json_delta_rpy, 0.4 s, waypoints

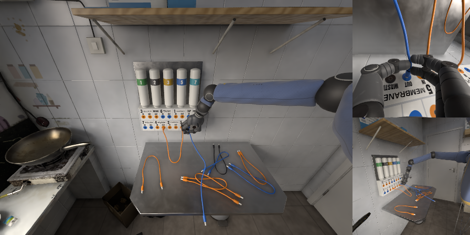R 893 20 207, 24 32 -92, -25 93 26, 0, tips 0 -13 159, 15 7 161, -15 8 159. Base. Head 7 31. Camera 147 7 773, 85 11 -52, 13 -99 0

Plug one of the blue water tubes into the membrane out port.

{"arm": {"position": {"x": 4.0, "y": -0.6, "z": -5.2}, "thumb": {"thumb_x": 0.0, "thumb_y": 4.3, "thumb_z": -2.4}, "index": {"index_x": 0.0, "index_y": -4.4, "index_z": -2.2}, "middle": {"middle_x": 0.0, "middle_y": -2.5, "middle_z": -1.3}}, "base": {"forward": 0.0, "left": 0.1, "turn_left": 0.0}, "head": {"pan": -0.9, "tilt": 0.7}}
